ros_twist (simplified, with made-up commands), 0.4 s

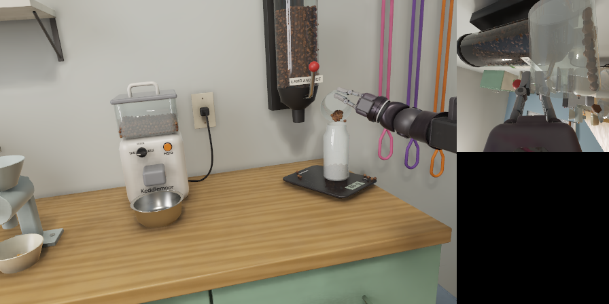R 574 649 260, 15 92 36, -14 38 -91, 6. Camera -370 373 378, 79 56 -27, 56 -83 -8

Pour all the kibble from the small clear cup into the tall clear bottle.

twist: {linear: {x: -0.006, y: 0.000, z: -0.001}, angular: {x: -0.01, y: -0.06, z: -0.01}}
gripper: {position: 0.000}
